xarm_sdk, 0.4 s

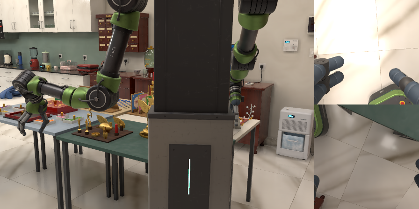R 629 -258 939, 0 0 -100, 100 0 0, 126, tips 0 -75 146, 12 74 147, -12 74 147. L 222 680 972, 1 27 -96, 78 -60 -16, 61, tips 0 40 145, 12 -39 146, -12 -39 146. Base. Camera -1050 29 1377, 97 8 -21, 8 -100 1
right.set_servo_cartesian([629.3, -257.9, 938.9, -179.8, 0.1, 90.0])
right.set_gripper_position(850)
right.move_thumb(0.0, -74.8, 145.6)
right.move_index(11.5, 73.6, 146.7)
right.move_middle(-11.5, 73.6, 146.7)
left.set_servo_cartesian([222.4, 680.0, 971.8, -170.7, -12.3, 50.3])
left.set_gripper_position(414)
left.move_thumb(0.0, 39.8, 145.4)
left.move_index(11.5, -38.7, 146.5)
left.move_middle(-11.5, -38.7, 146.5)
base.move(0.0, 0.0, 0.0)

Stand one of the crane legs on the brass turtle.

right.set_servo_cartesian([628.9, -258.1, 939.0, -179.9, 0.0, 90.0])
left.set_servo_cartesian([222.1, 679.6, 972.2, -170.7, -12.4, 50.3])
left.set_gripper_position(416)
left.move_thumb(0.0, 39.8, 145.1)
left.move_index(11.5, -39.1, 146.5)
left.move_middle(-11.5, -39.1, 146.5)
base.move(15.4, 71.1, -4.5)
